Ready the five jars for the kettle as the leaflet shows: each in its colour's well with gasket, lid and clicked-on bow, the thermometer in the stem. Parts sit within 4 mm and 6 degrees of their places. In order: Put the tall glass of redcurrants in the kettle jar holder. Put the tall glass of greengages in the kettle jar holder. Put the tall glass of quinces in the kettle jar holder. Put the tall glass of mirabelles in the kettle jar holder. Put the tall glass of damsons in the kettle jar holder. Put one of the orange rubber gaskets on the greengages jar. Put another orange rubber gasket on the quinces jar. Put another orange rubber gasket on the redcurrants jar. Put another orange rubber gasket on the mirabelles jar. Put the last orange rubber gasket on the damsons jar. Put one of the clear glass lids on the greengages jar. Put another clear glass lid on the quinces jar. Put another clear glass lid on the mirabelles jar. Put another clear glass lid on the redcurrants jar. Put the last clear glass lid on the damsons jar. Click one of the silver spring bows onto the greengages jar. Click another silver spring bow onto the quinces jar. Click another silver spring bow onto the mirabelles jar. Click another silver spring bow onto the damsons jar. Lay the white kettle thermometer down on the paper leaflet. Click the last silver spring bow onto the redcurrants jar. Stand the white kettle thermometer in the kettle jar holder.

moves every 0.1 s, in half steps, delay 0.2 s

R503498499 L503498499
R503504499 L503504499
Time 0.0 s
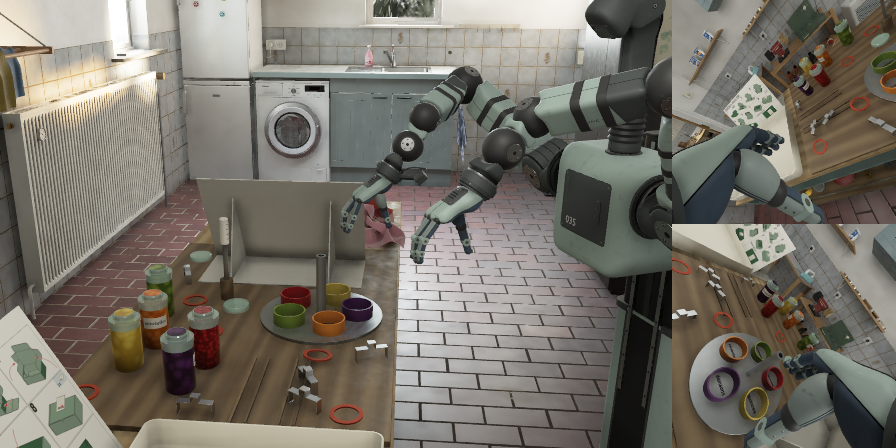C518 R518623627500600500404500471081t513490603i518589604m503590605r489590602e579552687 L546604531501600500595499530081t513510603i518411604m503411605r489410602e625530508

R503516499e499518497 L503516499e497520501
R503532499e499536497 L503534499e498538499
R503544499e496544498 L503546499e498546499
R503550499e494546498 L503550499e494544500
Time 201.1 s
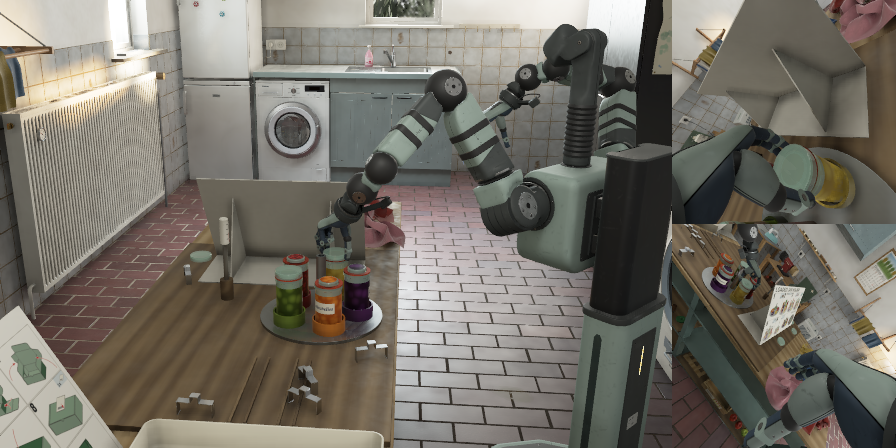C518 R602594716500600500400500500081t513490603i518589604m503590605r489590602e692557734 L500643636503600502574499433057t512497604i520427605m505427605r492464547e559548631

Lt500507500i500492500m500491500r500501504
hold
Lt500503500r500500505
Lr500501505
hold
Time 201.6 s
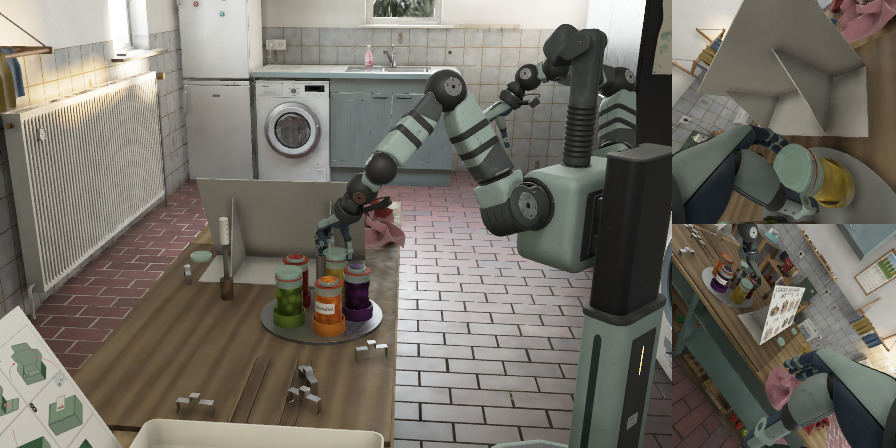C518 R602594716500600500400500500081t513490603i518589604m503590605r489590602e692557734 L500644636503600502574499433072t512503604i520419605m505419605r492465551e559548631

L500492500
L503482499r500500501
L503464499
L503442499e531490519
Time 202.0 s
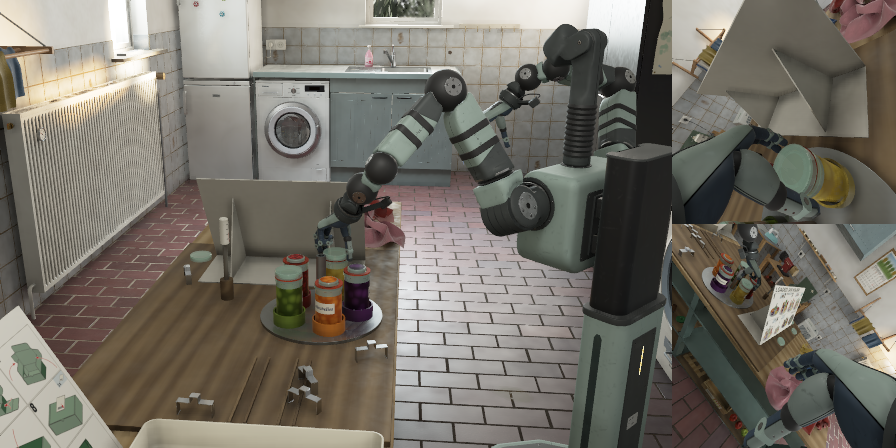C518 R602594716500600500400500500081t513490603i518589604m503590605r489590602e692557734 L500643636503600502574499433073t512504604i520419605m505418605r492466555e560547631

L501420503498496499500e538490533
L502406512498494499500e544490540
L500398522500492500500e549488527
L497398529500490500500e553484509
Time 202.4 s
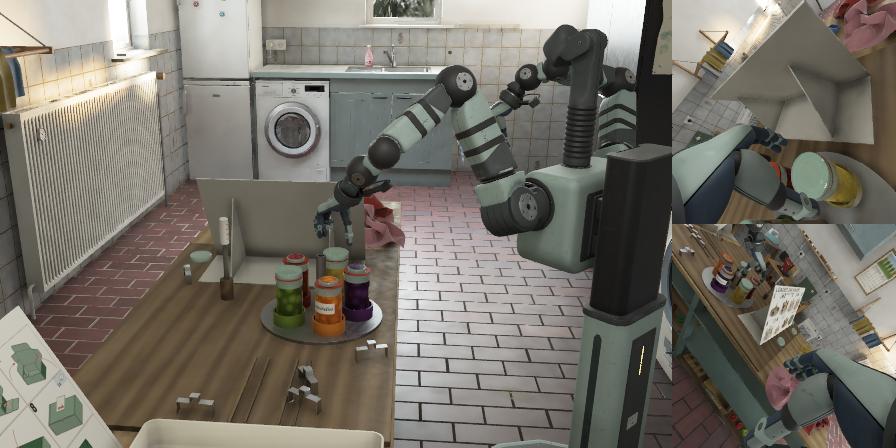C518 R602594716500600500400500500081t513490603i518589604m503590605r489590602e692557734 L499628636503600501575498434073t512504604i520419605m505418605r492466555e569545637

L492402540500486500500
L488412554499482502500
L485426572499480502500
L482438586499478502500
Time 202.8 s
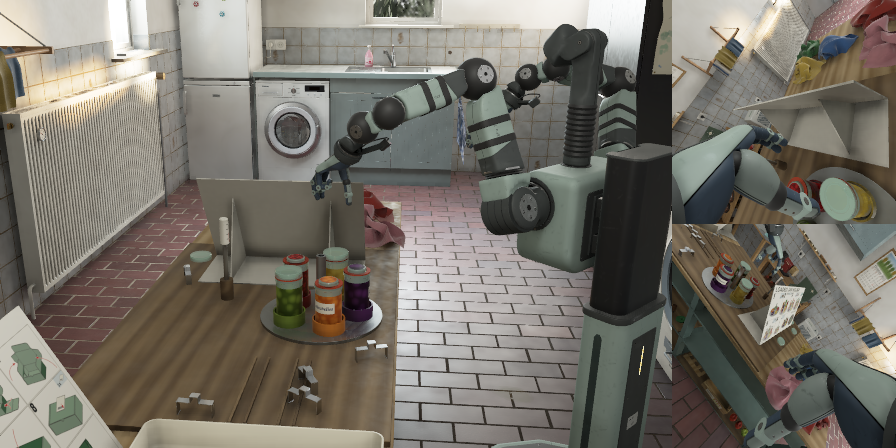C518 R603594716500600500400500500081t513490603i518589604m503590605r489590602e692557734 L498607644503600501581498441073t512504604i520419605m505418605r492466555e579542640

L479454593499478502500
L477468597501476503500
L478480599502474501500
L477492601500476500500
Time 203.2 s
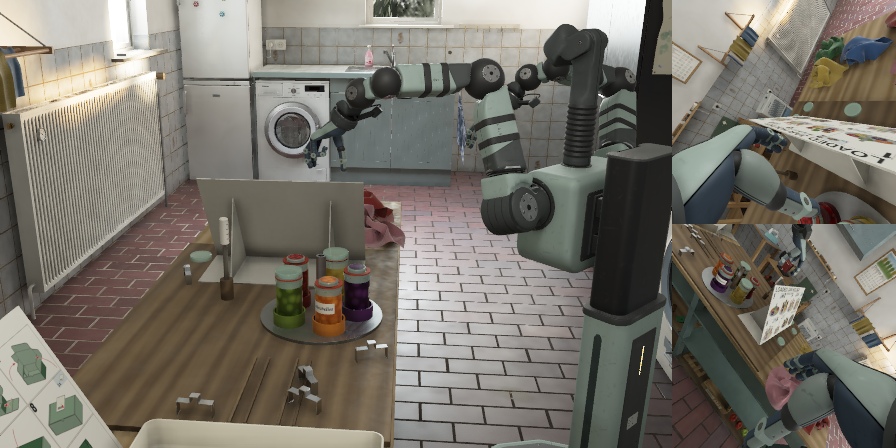C518 R603594717500600500400500500081t513490603i518589604m503590605r489590602e692557735 L493595664502600500589499455073t512504604i520419605m505418605r492466555e582545648

L475504600499476502500
L475516600501476503500
L476530598501476503500
L479542593499478502500
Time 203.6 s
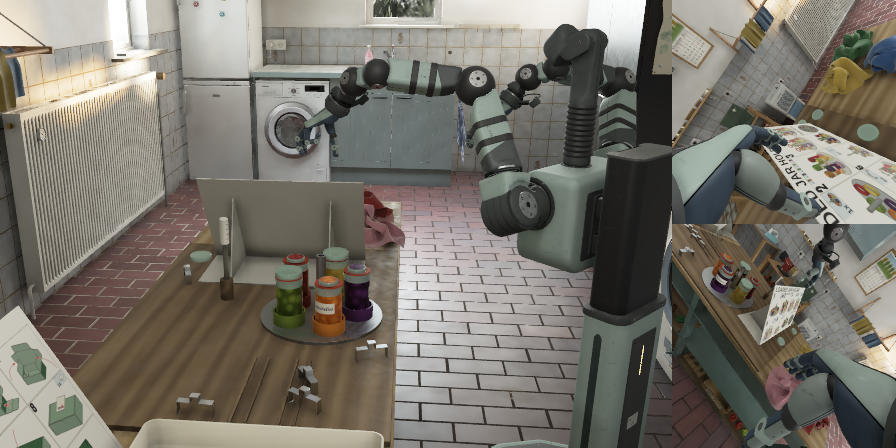C518 R603594716500600500400500500081t513490603i518589604m503590605r489590602e692557734 L487594686501600500596499473073t512504604i520419605m505418605r492466555e577551657

L481556583499480502500
L483570573499482502500
L485582563499484502500
L487590551502486501500
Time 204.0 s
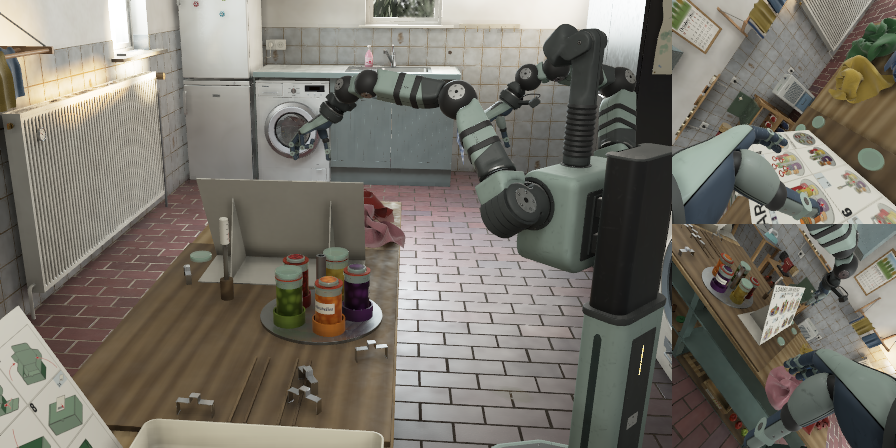C518 R603594717500600500400500500081t513490603i518589604m503590605r489590602e692557734 L482605706500600499599500490073t512504604i520419605m505418605r492466555e569562667

L490596539502490501500
L493600532499492502500
L495602522499494502500
L496604516502496501500
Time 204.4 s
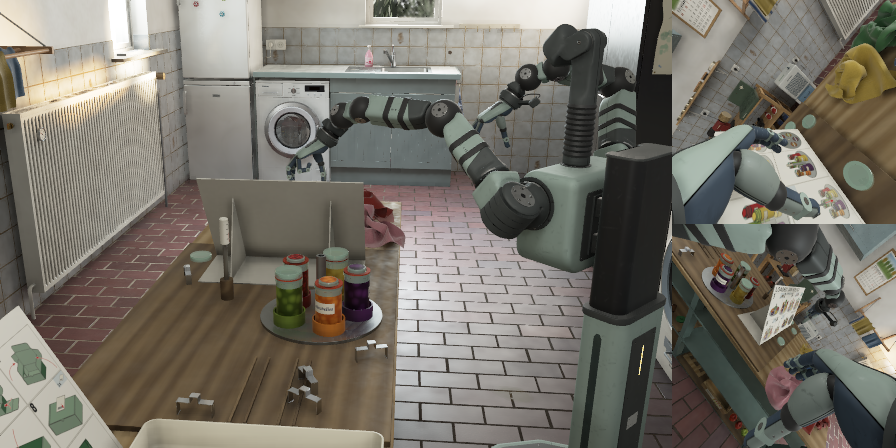C518 R603594717500600500400500500081t513490603i518589604m503590605r489590602e692557734 L479625717500600499600500499073t512504604i520419605m505418605r492466555e564575674

L498604510500496500500
L500598506500498500500
L498584504502498501500
L500566500
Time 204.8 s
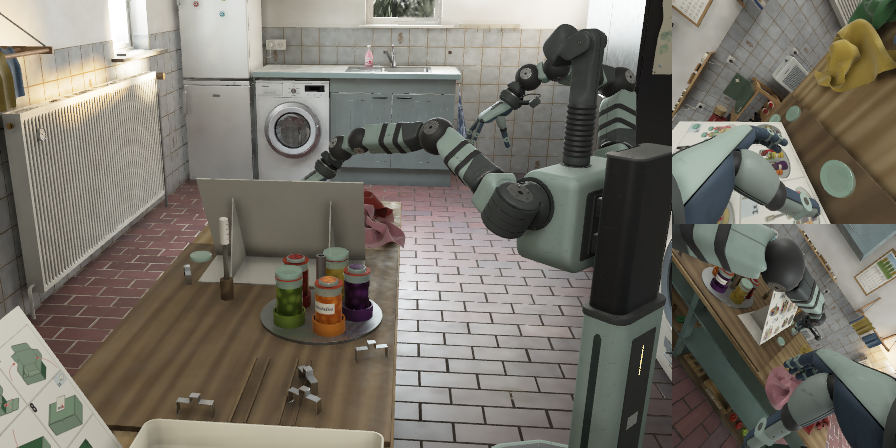C518 R603594717500600500400500500081t513490603i518589604m503590605r489590602e692557734 L478649721500600498600500503073t512504604i520419605m505418605r492466555e562586679

L501546498
L502528496500500500500
L502514496
hold
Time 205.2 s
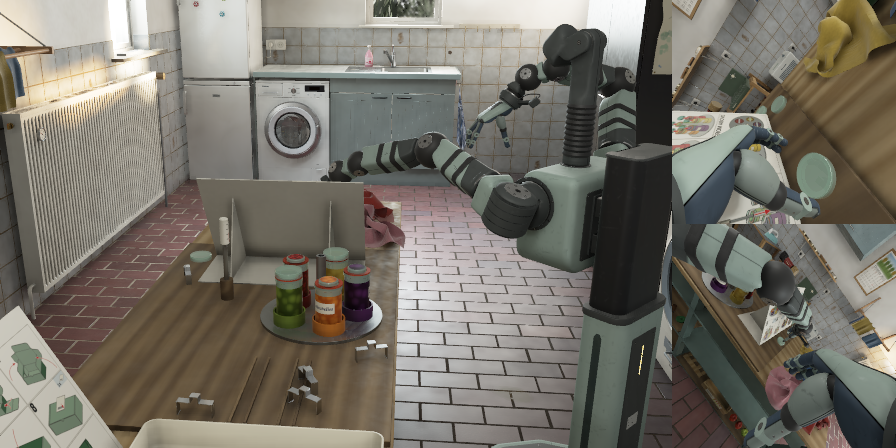C518 R603594717500600500400500500081t513490603i518589604m503590605r489590602e692557734 L478662722499600499600501504073t512504604i520419605m505418605r492466555e560592681

L501500498
hold
hold
hold
hold
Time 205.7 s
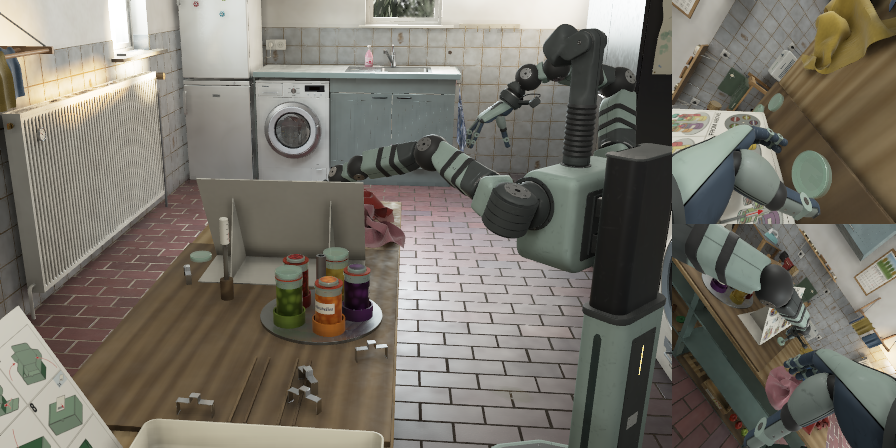C518 R603594717500600500400500500081t513490603i518589604m503590605r489590602e692557734 L478663721499600499600501504073t512504604i520419605m505418605r492466555e560593681

L502498496
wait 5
L499508497
L499518497e494526504
L499528497503498499500
L500530500
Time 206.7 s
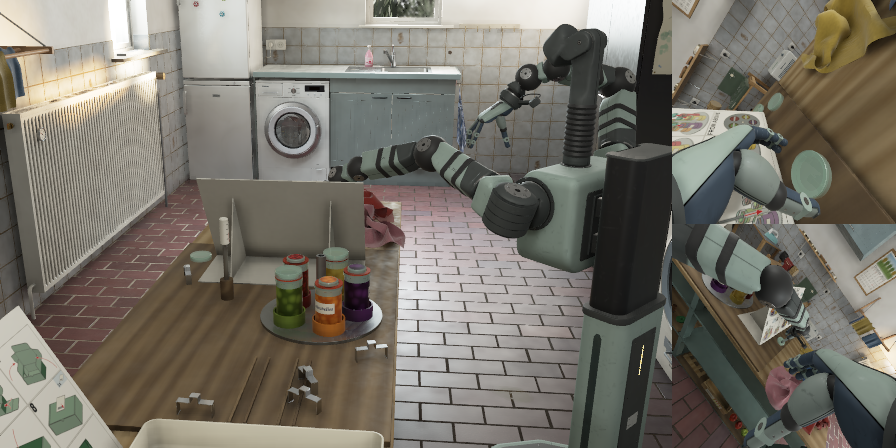C518 R603594716500600500400500500081t513490603i518589604m503590605r489590602e692557734 L477665721499600499600501504073t512504604i520419605m505418605r492466555e560595681

L499528497
L502522496
L503514497
L503508499
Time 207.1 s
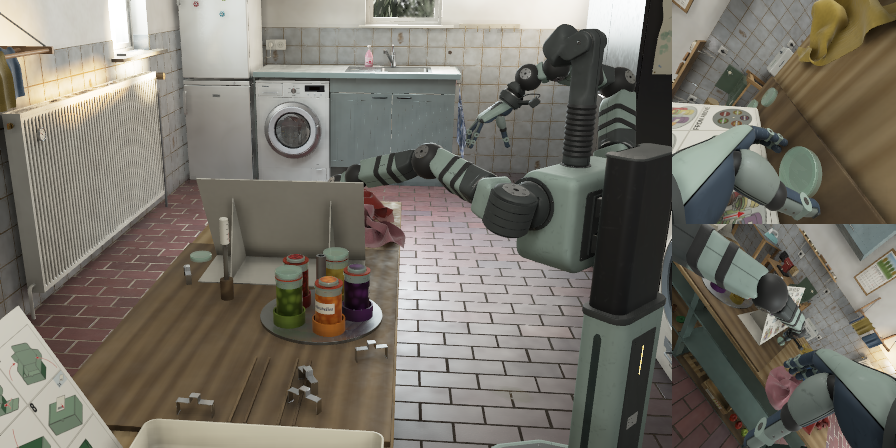C518 R603594717500600500400500500081t513490603i518589604m503590605r489590602e692557734 L477672721500600500600500505073t512504604i520419605m505418605r492466555e559599681

hold
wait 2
Lt500497500i500503500m500504500
Lt500495500i500505500m500505500
Li500505500m500506500
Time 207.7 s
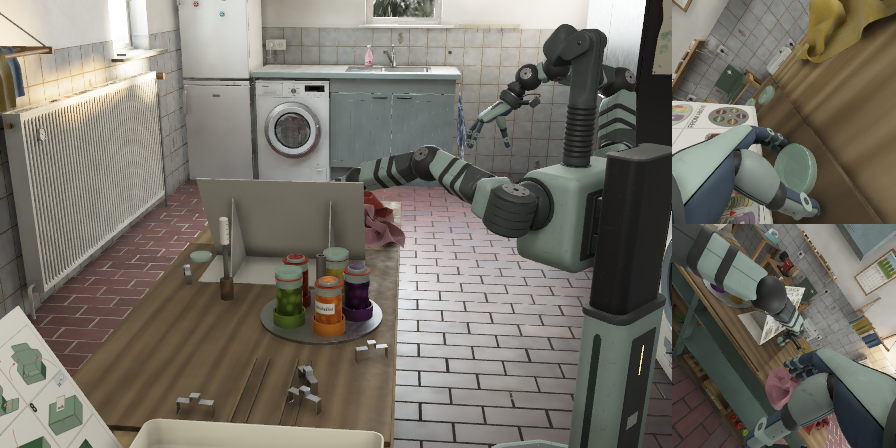C518 R603594717500600500400500500081t513490603i518589604m503590605r489590602e692557734 L477673721500600500600500505072t512503605i520419605m505419605r492466555e559600682

Lt500496500i500505500m500505500
Lt500495500i500505500m500505500
Li500505500m500505500
Lt500495500i500505500m501505500
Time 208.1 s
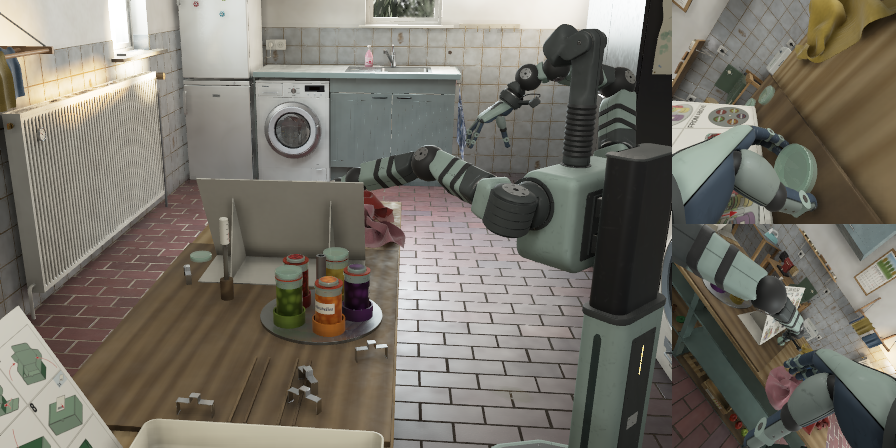C518 R603594717500600500400500500081t513490603i518589604m503590605r489590602e692557734 L477673721500600500600500505059t512497605i520426605m505425605r492466555e559600682

Lt500501500i499500500m501505500
Lt501500500i500501500m500500501
Lt500495500i500502500m500501500
Lt500489500i500505500m500503500r500500498
Lt500486500i499506500m500505499
